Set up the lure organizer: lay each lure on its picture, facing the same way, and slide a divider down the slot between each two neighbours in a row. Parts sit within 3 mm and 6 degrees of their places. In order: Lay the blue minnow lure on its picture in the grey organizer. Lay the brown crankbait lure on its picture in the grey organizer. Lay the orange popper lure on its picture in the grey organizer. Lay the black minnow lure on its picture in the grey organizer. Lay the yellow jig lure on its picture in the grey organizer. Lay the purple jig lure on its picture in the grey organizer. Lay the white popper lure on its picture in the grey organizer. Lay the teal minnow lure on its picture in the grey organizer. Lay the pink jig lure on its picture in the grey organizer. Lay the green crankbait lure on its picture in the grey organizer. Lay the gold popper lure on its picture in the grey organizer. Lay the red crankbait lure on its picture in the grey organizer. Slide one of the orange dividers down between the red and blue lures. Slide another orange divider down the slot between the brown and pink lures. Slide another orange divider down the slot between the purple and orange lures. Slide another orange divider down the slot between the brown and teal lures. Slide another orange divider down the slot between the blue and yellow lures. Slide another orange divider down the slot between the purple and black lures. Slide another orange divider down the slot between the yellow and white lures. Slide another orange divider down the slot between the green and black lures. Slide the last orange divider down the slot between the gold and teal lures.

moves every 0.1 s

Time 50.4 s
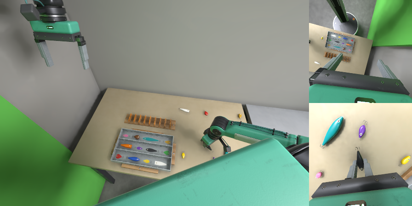C551 R576700331501600499415500448020e641606277 L430572345495596473400498510110e393496278 E481550

R492487498500498500509
R481482498500495500500
R469482497500491500500
R454487496500486500500
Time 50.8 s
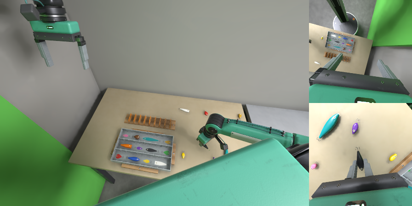C551 R566693330501600499421500439020e640608280 L430572345495596473401498510110e393496278 E481550

R442493495500483500500
R435497494500481500500
R432498494500480500500
R431499494500480500500
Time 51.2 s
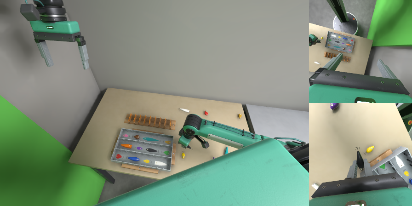C551 R539692328501600499441500420020e624625286 L430572345495596473400498510110e394496278 E481550

R431499494500479500500
R432499494500479500500
R434499494500480501500
R439499494500482501500
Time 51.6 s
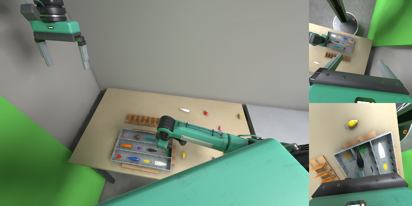C551 R510693326501600499468499405020e601638296 L430572345495596473401498510110e394496278 E481550

R447500495501484500500
R460505496501488500500
R474510497500492500500
R487514498
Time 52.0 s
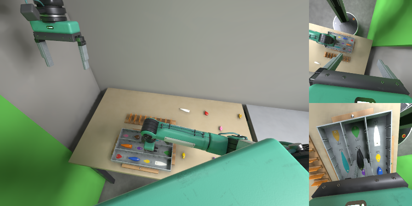C551 R495696325502600499483500401020e585642301 L430572345495596473400498510110e394496278 E481550

R495516498500499501500
R500515499
R501512499
R500507499
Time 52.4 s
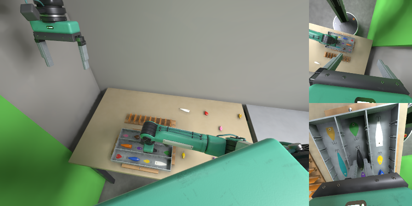C551 R494702325501600499484500401020e583643300 L430572345495596473400498510110e394496278 E481550

R500503499
hold
hold
hold
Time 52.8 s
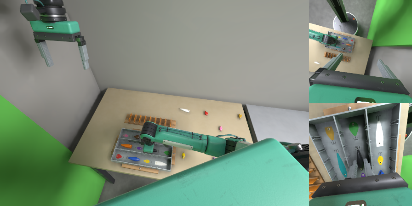C551 R495702325501600499484500401020e583643300 L430572345495596473400498510110e394496278 E481550

hold
hold
R501500499
hold
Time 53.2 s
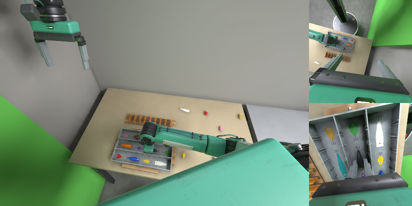C551 R495703325501600499484500401020e583643300 L430572345495596473400498510110e394496278 E481550

hold
hold
hold
hold
